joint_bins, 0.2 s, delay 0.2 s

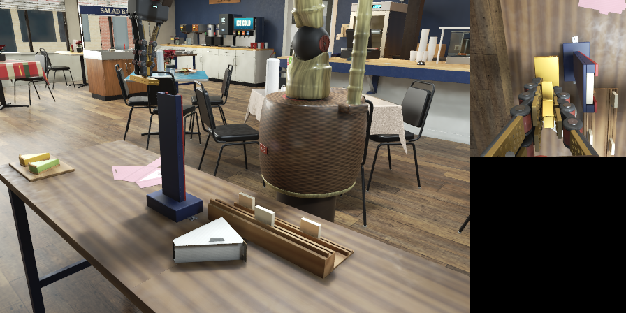R joints -17 14 19 86 -2 53 84, 637 179 421, 13 2 -99, -91 -40 -12, 11. Torso joints 291. Base. Camera 760 1163 511, -34 -88 -32, -94 35 1

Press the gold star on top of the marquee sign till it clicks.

127 121 132 139 128 120 129 1 128 128 128 128
